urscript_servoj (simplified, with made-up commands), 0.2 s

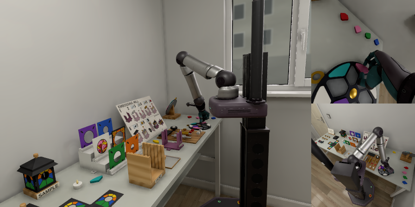R joints 39 65 -28 115 -153 14 -143, 178 -409 12, 0 4 -100, -37 -93 -4, 14, tips 17 27 107, 17 66 108, 7 45 63, -10 42 56, -22 42 51. Torso joints 775. Base. Camera 258 1208 485, 18 -97 -18, -98 -17 -6
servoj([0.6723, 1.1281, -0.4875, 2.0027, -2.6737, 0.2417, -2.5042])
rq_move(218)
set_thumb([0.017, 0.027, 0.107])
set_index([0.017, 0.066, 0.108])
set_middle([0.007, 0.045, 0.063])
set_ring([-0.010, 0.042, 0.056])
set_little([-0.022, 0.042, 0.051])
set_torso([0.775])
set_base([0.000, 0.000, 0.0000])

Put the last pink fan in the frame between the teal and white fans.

servoj([0.8207, 1.1079, -0.3611, 2.0463, -2.7714, 0.4341, -2.4509])
rq_move(255)
set_thumb([0.017, 0.030, 0.105])
set_index([0.018, 0.059, 0.105])
set_ring([-0.011, 0.043, 0.056])
set_little([-0.021, 0.041, 0.052])
